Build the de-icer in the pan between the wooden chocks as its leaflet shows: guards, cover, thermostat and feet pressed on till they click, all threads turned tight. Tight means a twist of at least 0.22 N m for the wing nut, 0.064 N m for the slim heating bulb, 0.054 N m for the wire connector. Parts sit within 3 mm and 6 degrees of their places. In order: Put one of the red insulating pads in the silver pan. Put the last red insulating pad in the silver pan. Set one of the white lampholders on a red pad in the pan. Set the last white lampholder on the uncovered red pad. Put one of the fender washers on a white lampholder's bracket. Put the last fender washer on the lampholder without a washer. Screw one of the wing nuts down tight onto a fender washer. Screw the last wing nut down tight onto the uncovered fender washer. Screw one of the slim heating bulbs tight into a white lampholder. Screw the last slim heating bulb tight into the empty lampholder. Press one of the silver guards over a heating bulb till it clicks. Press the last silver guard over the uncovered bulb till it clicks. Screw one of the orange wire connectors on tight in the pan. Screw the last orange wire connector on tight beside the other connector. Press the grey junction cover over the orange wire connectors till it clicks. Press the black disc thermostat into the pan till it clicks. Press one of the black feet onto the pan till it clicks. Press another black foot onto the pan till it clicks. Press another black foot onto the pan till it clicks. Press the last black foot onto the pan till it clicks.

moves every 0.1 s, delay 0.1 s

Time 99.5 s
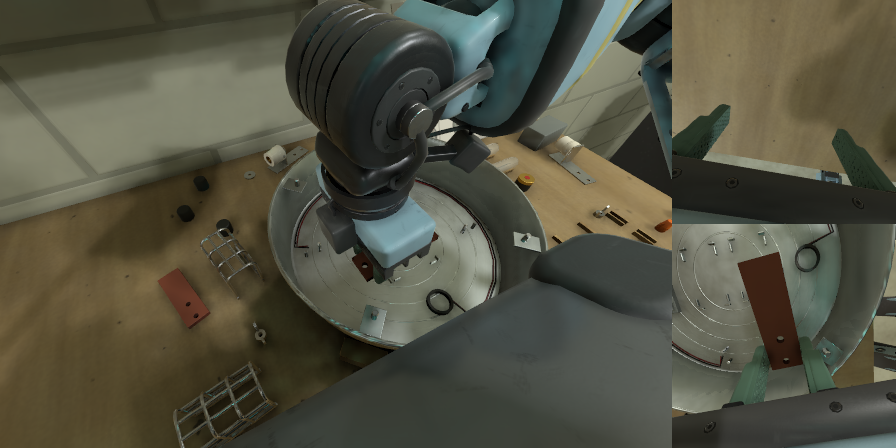C551 R510574293513599505549498413033e572512324 L382569237500600501590500543110e372526161 E474552

R509501506500513501500
R519502512500526501500
R522504514499533502500
R520506513500535502500e531505493
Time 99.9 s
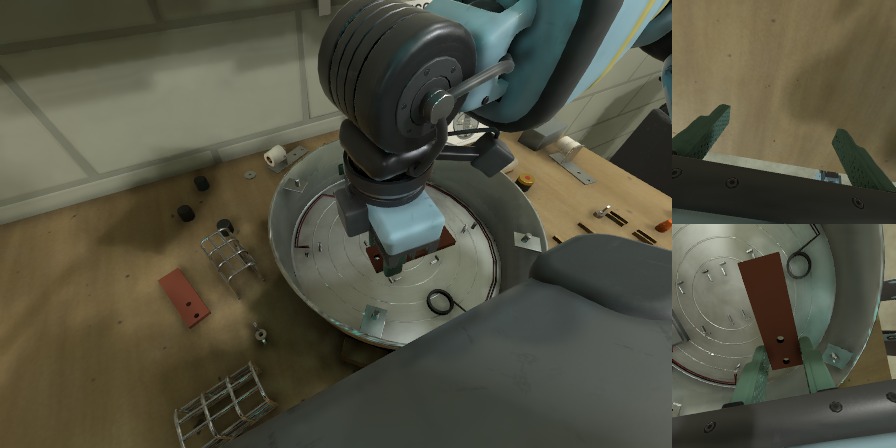C551 R515575296513599501524498403033e578514323 L382569237500600501590500543110e372526161 E474552

R518507512500536501500e529504492
R518507512500536501500
R518507512501535502500
R518507512501535502500
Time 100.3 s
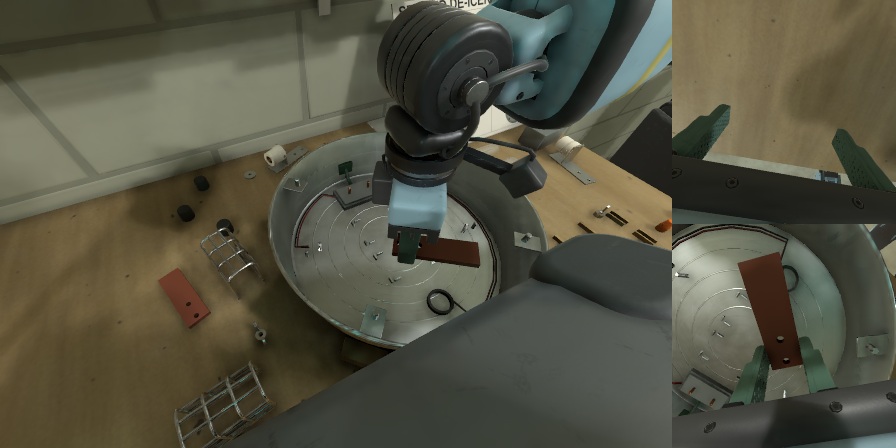C551 R524578302510599495469498405033e593517320 L382569237500600501590500543110e372526161 E474552

R518507513501536501500
R518507513501536501500e526508487
R518507513501536501500e525508486
R517507513502536501500e525509486
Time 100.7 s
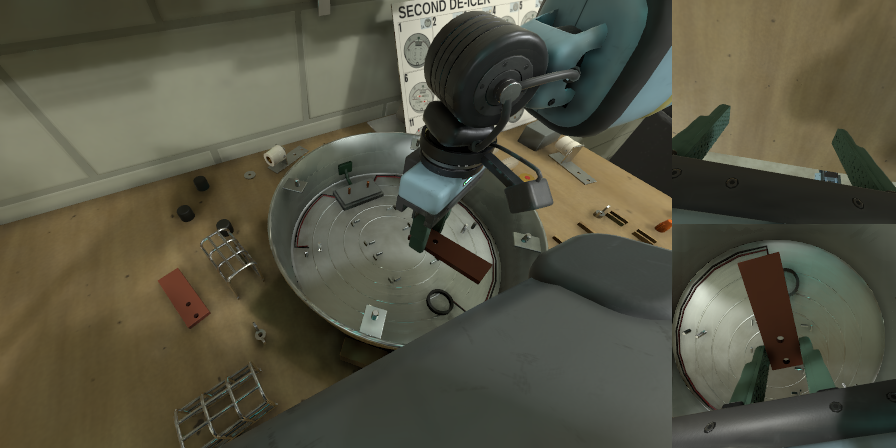C551 R533582308503600493419498441033e608523313 L382569237500600501590500543110e372526161 E474552

R518508513502536500500
R518507513502536500500
R518507514501536500500
R518507514501536500500
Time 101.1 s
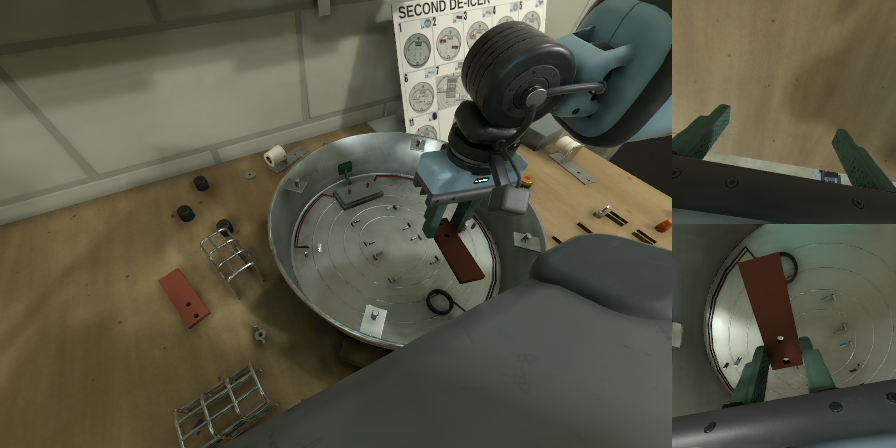C551 R541585314500600494400499493033e618528307 L382569237500600501590500543110e372526161 E474552

R518507513502535500500
R518507513502535500500
R519507513501536499500
R519507514501536499500
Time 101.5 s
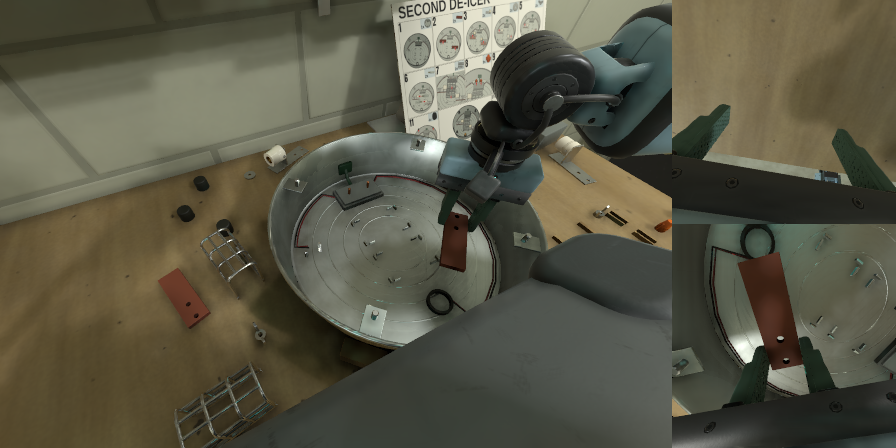C551 R548588319498600497408499540033e623533302 L382569237500600501590500543110e372526161 E474552

R519507514501536499500
R519508513501535499500
R519509513501530499500
R518509512501524499500
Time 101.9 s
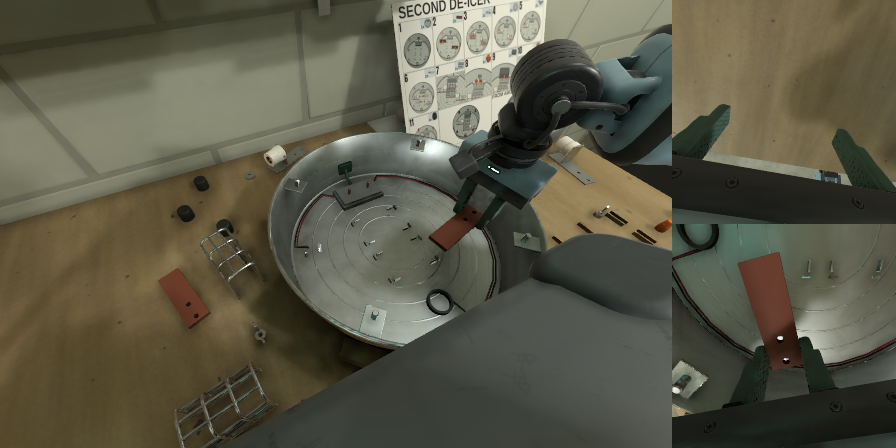C551 R556592325499600500442500581033e628537297 L382569237500600501590500543110e372526161 E474552

R511506507500514499500
hold
hold
hold
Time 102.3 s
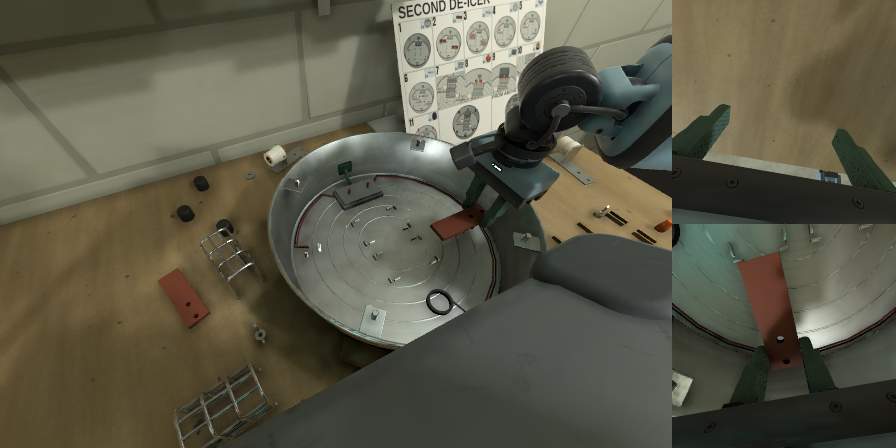C551 R560594328500600500457500590033e630539294 L382569237500600500590500543110e372526161 E474552

R500505500
R500510499
R500509499499500501500
R500505500
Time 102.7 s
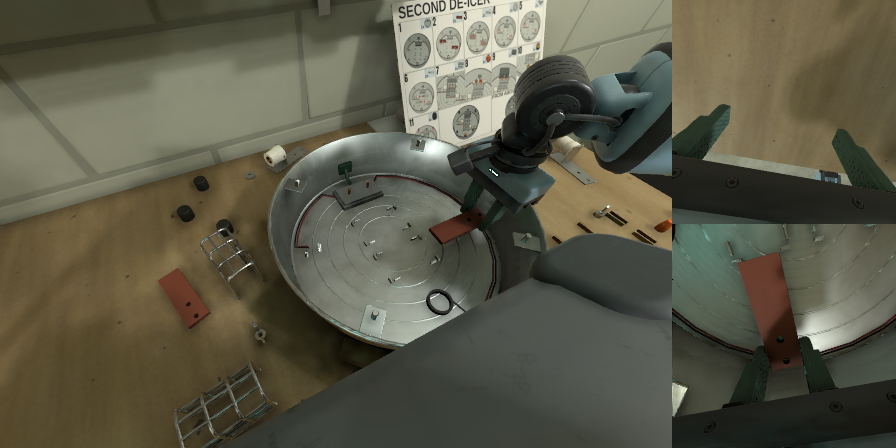C551 R560597327500600500456500590033e630539294 L382569237500600500590500543110e372526161 E474552

R500503500
R500503500
R500503500
R500502500
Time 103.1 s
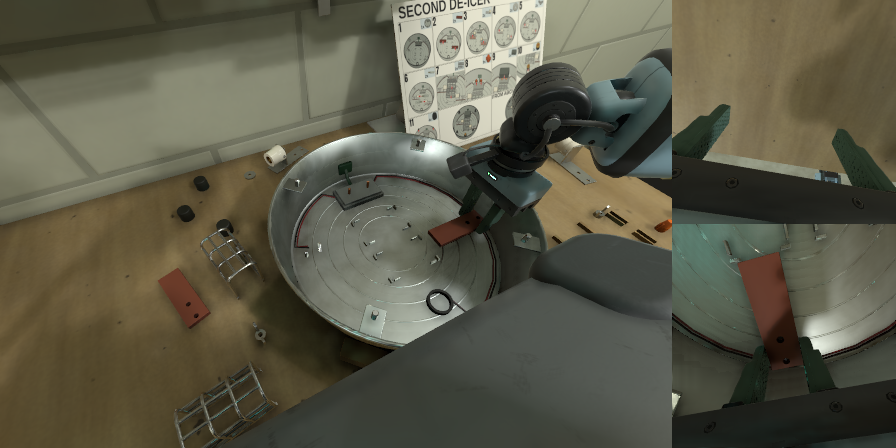C551 R560598327499600499457501590033e630540294 L382569237500600500590500543110e372526161 E474552

hold
hold
R500505500
R500509500
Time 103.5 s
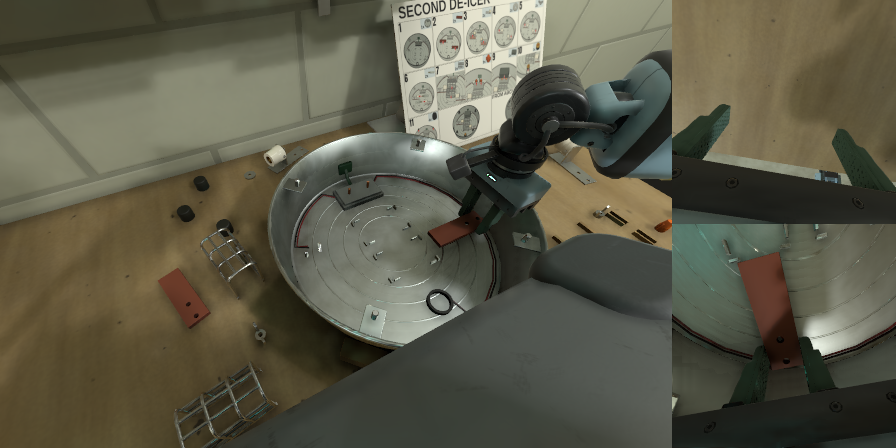C551 R560599327499600499457500590033e630540294 L382569237500600500590500543110e372526161 E474552

R500510500
R500509500
R499506500
R499503500
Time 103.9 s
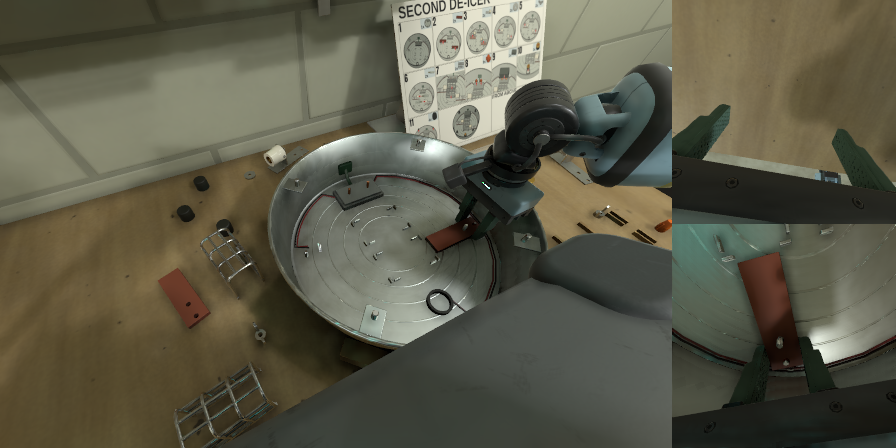C551 R560603327499600499457501590033e630540294 L382569237500600500590500543110e372526161 E474552

hold
hold
R500500500500500500511
hold
hold
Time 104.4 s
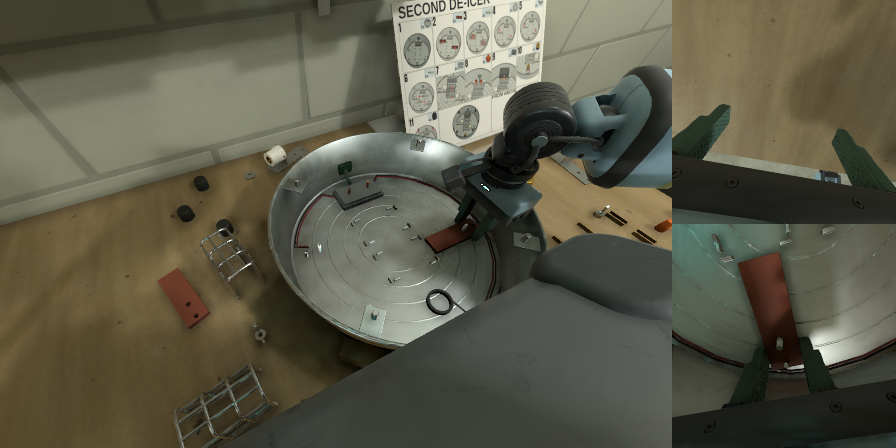C551 R560604327499600499457501590044e630541294 L382569237500600500590500543110e372526161 E474552

hold
R498498499500499500500
R489486497500493500500
R478474494501486500504
